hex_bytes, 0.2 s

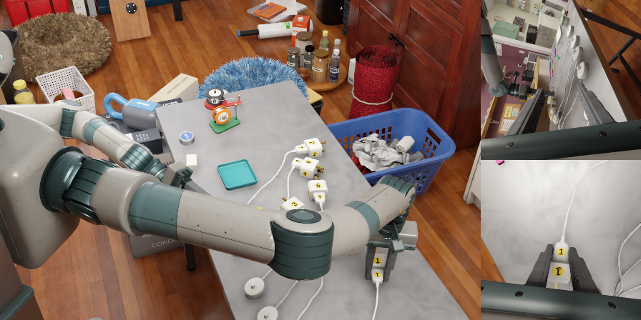R 295 1118 883, -1 100 0, -99 -1 14, 31. L -87 1034 976, 75 26 -60, -43 89 -15, 63. Camera 1151, -2 65 76, 100 2 0

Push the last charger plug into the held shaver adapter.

7FE80080B7FC806801A218008007FF800800800819
